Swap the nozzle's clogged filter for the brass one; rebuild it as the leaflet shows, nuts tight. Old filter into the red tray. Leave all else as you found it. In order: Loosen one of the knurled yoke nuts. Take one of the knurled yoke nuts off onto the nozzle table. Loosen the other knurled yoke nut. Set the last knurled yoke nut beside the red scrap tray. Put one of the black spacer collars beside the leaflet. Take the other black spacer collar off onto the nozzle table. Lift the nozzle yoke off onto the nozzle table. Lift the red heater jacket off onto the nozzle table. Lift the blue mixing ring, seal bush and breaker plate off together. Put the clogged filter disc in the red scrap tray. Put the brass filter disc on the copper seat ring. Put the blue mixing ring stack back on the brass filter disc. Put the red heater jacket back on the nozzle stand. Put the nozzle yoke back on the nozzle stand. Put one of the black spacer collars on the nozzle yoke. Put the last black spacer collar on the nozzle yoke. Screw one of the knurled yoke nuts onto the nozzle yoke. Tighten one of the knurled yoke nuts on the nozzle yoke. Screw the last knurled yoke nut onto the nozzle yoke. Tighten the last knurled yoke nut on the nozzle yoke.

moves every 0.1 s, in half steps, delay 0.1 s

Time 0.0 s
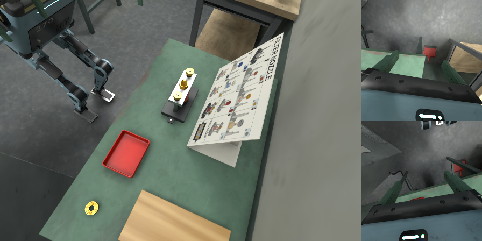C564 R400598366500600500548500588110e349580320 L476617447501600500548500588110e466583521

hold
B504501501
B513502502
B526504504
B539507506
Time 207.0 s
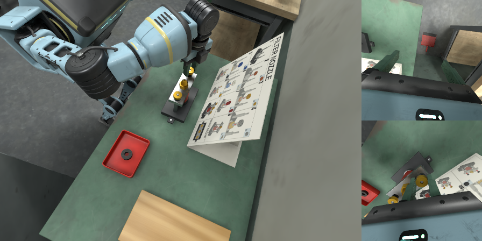C564 R519632366500600500588500548029e455591325 L533617438501600500543500590110e518584511

R499502502500608500500
R499502502502606501500
R499502502502608501500
R499502502500608500500e492480504
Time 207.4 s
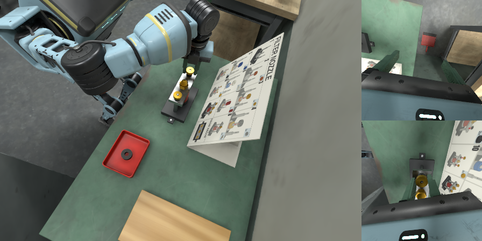C564 R520632366500600500591500459029e454588326 L533617438501600500543500590110e518583511

R498502503500608500500
R498502503502608501500
R498502503502608501500
R498502503502608501500
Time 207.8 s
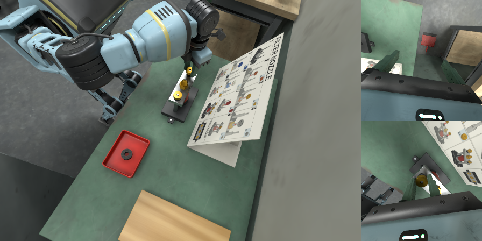C564 R520632366500600500541500409029e452584327 L533617438500600500543500590110e518584511

R498502503502608501500e491476508
R498502503502608501500
R496502505502608501500
R496502505502608501500
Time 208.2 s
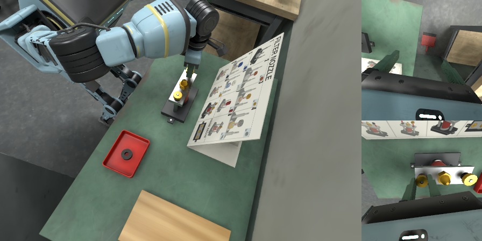C564 R520632366501600500462500408029e451579328 L533617438501600500543500590110e518584511

R498502506503608502500
R498502506503608502500e495478514
R498502506502608501500
R498502506502608501500
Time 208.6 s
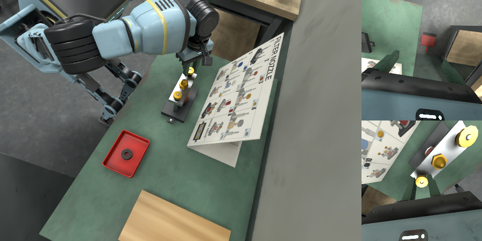C564 R520632366500600500406500465029e449574331 L533616438501600500543500590110e518583511

R498502506502606501500
R498502506502608501500
R498502506502608501500e494472525
R498502506502600501500
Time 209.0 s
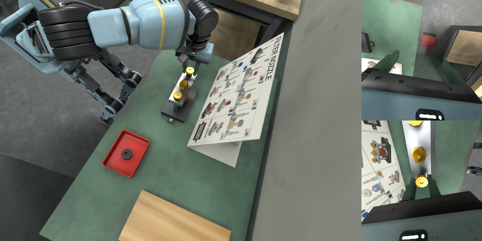C564 R519632366501600500411501545029e448569335 L533617438501600500543500590110e518583511

R498502506502562501500
R498502506502522501500
hold
hold
